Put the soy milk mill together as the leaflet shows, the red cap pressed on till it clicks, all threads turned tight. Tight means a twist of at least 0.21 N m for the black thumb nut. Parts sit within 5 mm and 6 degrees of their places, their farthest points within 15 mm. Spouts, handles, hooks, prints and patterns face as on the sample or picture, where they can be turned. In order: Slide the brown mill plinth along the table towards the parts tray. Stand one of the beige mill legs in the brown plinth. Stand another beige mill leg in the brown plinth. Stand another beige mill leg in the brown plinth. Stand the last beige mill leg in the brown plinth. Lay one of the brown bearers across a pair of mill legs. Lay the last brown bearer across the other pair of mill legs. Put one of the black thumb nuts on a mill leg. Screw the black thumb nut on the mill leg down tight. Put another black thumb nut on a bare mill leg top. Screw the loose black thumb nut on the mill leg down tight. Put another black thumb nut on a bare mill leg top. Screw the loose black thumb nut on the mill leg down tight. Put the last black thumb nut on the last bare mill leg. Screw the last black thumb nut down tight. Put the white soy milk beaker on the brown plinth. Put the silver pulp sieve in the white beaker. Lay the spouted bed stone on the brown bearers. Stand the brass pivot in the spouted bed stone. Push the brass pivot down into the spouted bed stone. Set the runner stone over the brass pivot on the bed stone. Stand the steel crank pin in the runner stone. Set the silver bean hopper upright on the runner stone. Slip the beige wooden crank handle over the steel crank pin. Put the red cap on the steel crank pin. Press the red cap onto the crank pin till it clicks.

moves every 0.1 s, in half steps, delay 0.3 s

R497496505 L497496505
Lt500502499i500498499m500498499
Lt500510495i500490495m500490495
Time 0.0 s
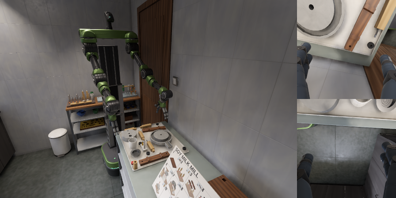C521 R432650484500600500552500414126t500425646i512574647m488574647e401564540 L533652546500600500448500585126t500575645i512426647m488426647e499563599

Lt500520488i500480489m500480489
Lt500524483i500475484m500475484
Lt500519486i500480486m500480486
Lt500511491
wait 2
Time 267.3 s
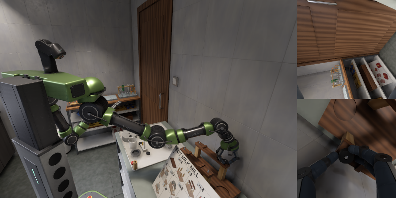C521 R614656406500600500407500536027t500474645i512515646m488521647e513618415 L428651564567533567474594480126t500603627i512398629m488398629e345666481

Rt500534484i500474487m500477489
Rt500532483i500472486m500476488
R498496500t500531484i500472486m500476489
hold
hold
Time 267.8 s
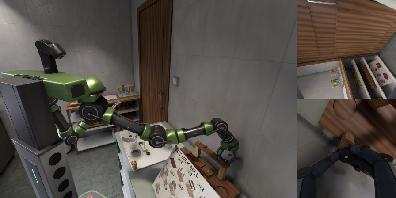C521 R614657406500600500407500536018t500479643i512514645m488516645e513618415 L428651564567533567474594480126t500603627i512398629m488398629e345667481

R494496498500522498500
R492496496500546498500
R490498494500564498500
R490498494500564500500
R490498496500546500500i500480490m500474488
Ri500483491m500472487
hold
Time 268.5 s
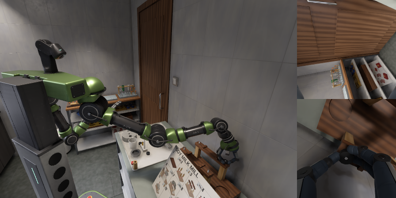C521 R613657405500600500419500558014t500480643i512507644m488517645e514616416 L428651564567533567474594480126t500603627i512398629m488398629e345667481

Ri500488493m500471486
hold
Rt500522490i500491495m500477490
R498496500t500508498i500497499m500492498
R498496500500494498500t500499500i500501500m500501500
R496496502500458500500t500498500i500502500m500502500
R496496500500422500500t500497500i500503500m500503500
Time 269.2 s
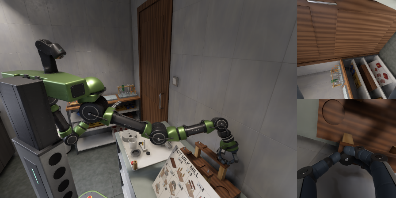C521 R613657405500600500428500569013t500481643i512504643m488518646e515615417 L428651564567533567474594480126t500603627i512398629m488398629e345667481

R496496500498426498500i500503500m500503500
R498496500500456498500i500503500
Rt500500499
Ri500501500
hold
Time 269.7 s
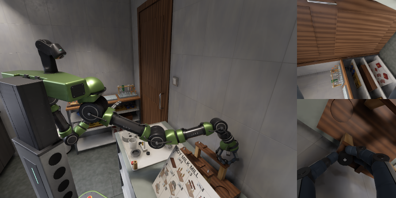C521 R613656405500600500407500538021t500476643i512507643m488522646e512620414 L428651564567533567474594480126t500603627i512398629m488398629e345667481

hold
R502496504t500502500
R506496506t500495503i500508504m500498501
R506496508m500497501
R502498504
R500498502i500503501m500495500
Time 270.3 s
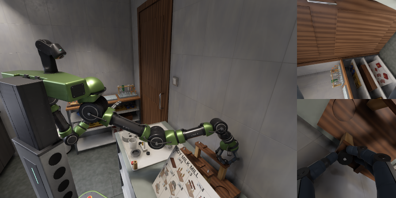C521 R614656406500600500407500537024t500475643i512510644m488522646e512619414 L428651564567533567474594480126t500603627i512398629m488398629e345667481

Rt500514496i500489496m500491497
Rt500528489i500478490m500481492
Rt500536482i500470485m500475488
Rt500530484
Rt500531485i500470485m500475488
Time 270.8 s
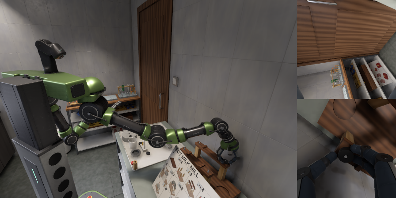C521 R614657406500600500407500537020t500477644i512514646m488515645e513618415 L428651564567533567474594480126t500603627i512398629m488398629e345667481

Rt500530485
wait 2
R496496498500522498500
R494496494500546498500
R490496494500564498500
R490496494500566498500
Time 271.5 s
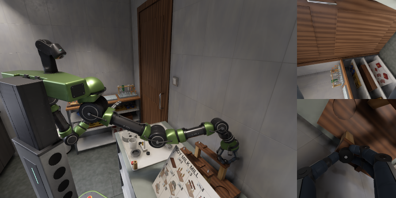C521 R614657406499600500408499538018t500479643i512513646m488515645e513618415 L428651564567533567474594480126t500603627i512398629m488398629e345667481

R492498496498546498500i500479489m500473487
R494496496i500483490m500472486
Ri500485492
hold
hold
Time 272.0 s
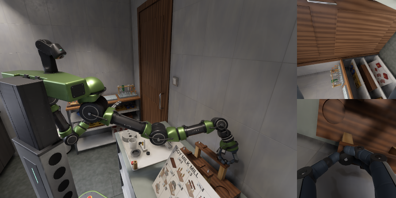C521 R613657405500600500428500569013t500480643i512503644m488517645e514615417 L428651564567533567474594480126t500603627i512398629m488398629e345667481

Rt500528486i500487492
Rt500521491i500490495m500478491
R498496500500502500500t500507497i500496498m500492497
R498494500500496500500t500499500i500501500m500501500
R496496500500458500500t500498500i500502500m500502500
R496496500500422500500t500497500i500503500m500503500
R498496500500426498500t500497500i500503500m500503500
R498496500500456498500i500503500
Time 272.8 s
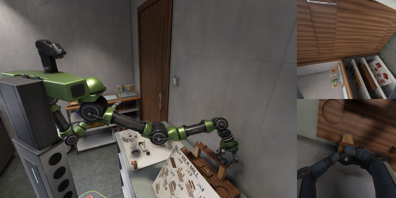C521 R613657405499600500420499560018t500478643i512506644m488519646e514615417 L428652564567533567474594480126t500603627i512398629m488398629e345667481

Ri500502500
hold
hold
R502498502
R506498504t500496503i500508503m500498501
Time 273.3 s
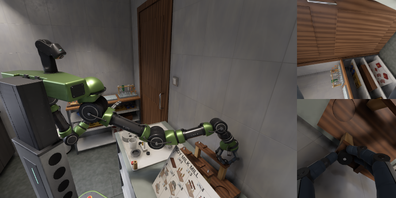C521 R613656405500600500407500537024t500474643i512509644m488522646e512620414 L428652564567533567474594480126t500603627i512398629m488398629e345667481

R506496504m500497501
Rt500496502m500496501
Rt500501500i500500501m500500499
Rt500515496i500488496m500491497
Rt500529488i500478490m500481491
Rt500535482i500471485m500474488
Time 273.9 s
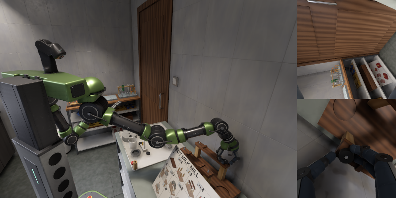C521 R614656406500600500407500537030t500471646i512516647m488519647e513618415 L428651564567533567474594480126t500603627i512398629m488398629e345667481

Rt500530484
Rt500530485i500472486m500474488
hold
hold
R492494498t500516494i500486494m500486495
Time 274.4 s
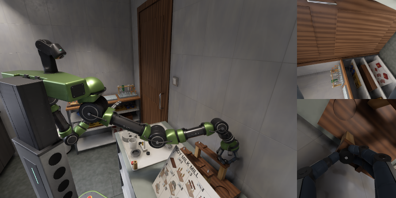C521 R614657406499600500407499537017t500479643i512511646m488516645e513618415 L428651564567533567474594480126t500603627i512398629m488398629e345667481

R488494496t500501500i500501500m500499500
R488496496t500499500i500502500m500501500
Rt500498500i500503500m500503500
hold
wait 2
Rt500500499
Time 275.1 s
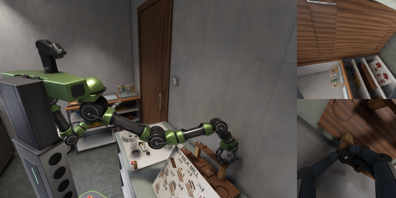C521 R613656405500600500407500537023t500476644i512514646m488519646e512620414 L428651564567533567474594480126t500603627i512398629m488398629e345667481

Ri500501499
hold
R500496500
R502496502t500496502i500504501m500499501
R504496502t500508499i500495498m500493498
Rt500518495i500486495m500486495
R498498500t500522492i500482493m500484494
R496496498500506500500t500515495i500488496m500488496
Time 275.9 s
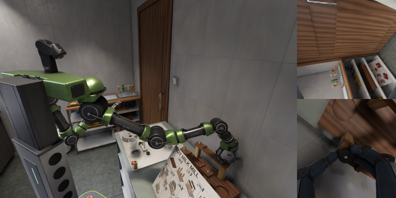C521 R614656406500600500407500537023t500476644i512515645m488517645e512619414 L428651564567533567474594480126t500603627i512398629m488398629e345667481

R494498498500542500500t500517494i500486495m500485495
R494498498500584500500t500519492i500485494m500484494
R494498498500616500500t500521491i500483493m500481492
R496498500500622498500t500522490i500485493m500478491
R496498498498592498500t500523490i500488495m500476490
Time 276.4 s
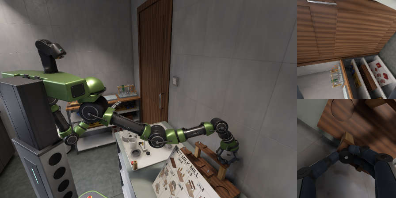C521 R613657405499600500416499555017t500479643i512510644m488517645e514617416 L428651564567533567474594480126t500603627i512398629m488398629e345667481

R496498498498554498500t500518493i500495498m500479492
R498498498t500502499i500504502m500491497
R498496500498502500500t500494501i500508503m500498499
R500498500498464500500t500493501i500509503m500500499
R500498500500426500500t500494501i500507502m500500499
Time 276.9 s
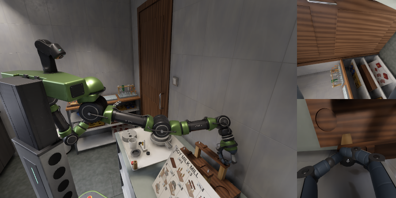C521 R612656405500600501461499592007t500485641i512498639m488521646e519603419 L427651564567533567474594480126t500603627i512398629m488398629e345667481

R498498500500392500500
R496496500500376498500i500504501
R496496500500398498500i500503501
R498496498500440496500
hold
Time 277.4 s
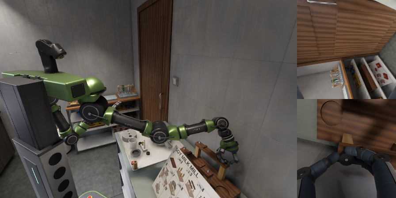C521 R613657405499600500420499560020t500477643i512506642m488521645e514616416 L428651564567533567474594480126t500603627i512398629m488398629e345667481

Ri500499500
Ri500499500
hold
R500498504
R506498508t500497502i500509504m500501501
R508496508t500495502m500498501
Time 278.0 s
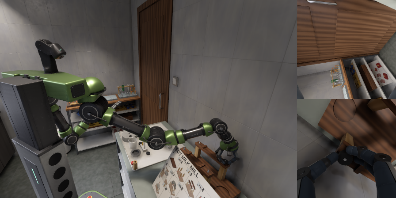C521 R613656405501600500407501536021t500476643i512507642m488521645e512620414 L428651564567533567474594480126t500603627i512398629m488398629e345667481

Rt500495502
R500498502m500497500
Rm500496501
Rt500509498i500494498m500494498
Rt500524492i500483493m500484494
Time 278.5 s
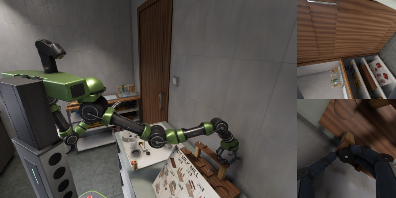C521 R614656406500600500407501536029t500471645i512516646m488519646e513618415 L428651564567533567474594480126t500603627i512398629m488398629e345667481

Rt500535484i500474487m500475488
Rt500530485i500474487m500476488
Rt500530485i500472487m500474488
hold
R498496500500502500500i500473487
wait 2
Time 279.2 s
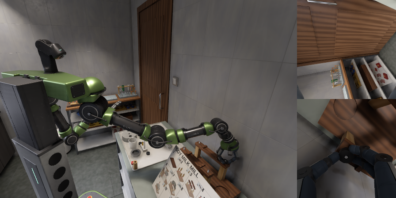C521 R614657406500600500407500536018t500479643i512513645m488516645e513618415 L428651564567533567474594480126t500603627i512398629m488398629e345667481

hold
R496496498500524498500
R492498496500546498500
R490498494500564498500
R488498494500566498500
R492498496500548498500i500480489m500473487
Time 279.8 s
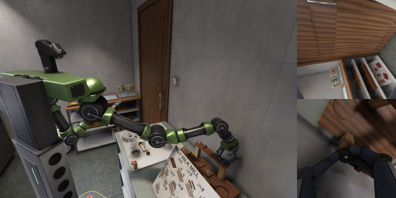C521 R614657406500600500409500541018t500479643i512512645m488516645e513617415 L428651564567533567474594480126t500603627i512398629m488398629e345667481

Ri500483490m500472486
Ri500486492
R496496498i500489494m500471486
hold
R496496498498502500500
